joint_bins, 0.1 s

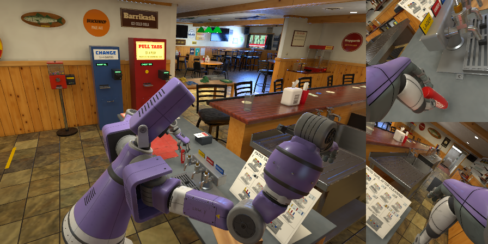R joints 120 62 -25 76 72 -106 -2, 498 -453 522, 21 7 -97, 97 12 22, 96, tips 15 -12 123, 21 106 124, 4 106 125, -12 107 122. L joints 121 72 -111 78 128 -49 -60, 527 399 115, 0 0 -100, -67 74 0, 22, tips 15 -27 124, 24 -63 126, 6 -65 125, -10 -40 61. Torso joints 416. Base. Camera -152 -737 881, 47 80 -38, 87 -49 4

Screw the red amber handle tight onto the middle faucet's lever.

128 128 128 128 128 128 128 255 128 128 128 128 128 128 128 128 128 128 128 128 131 129 129 129 126 125 131 20 128 128 128 128 128 128 128 128 128 128 128 128 128 128 128 128
